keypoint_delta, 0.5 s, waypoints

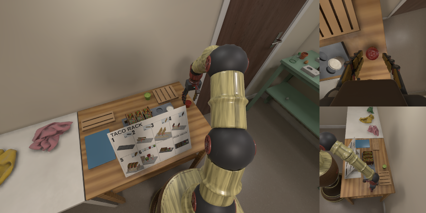R 211 811 664, -1 100 0, 98 1 21, 66. Base. Camera 888, 0 80 59, 100 0 0

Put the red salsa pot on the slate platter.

R497531500502500502502498502 B500500500
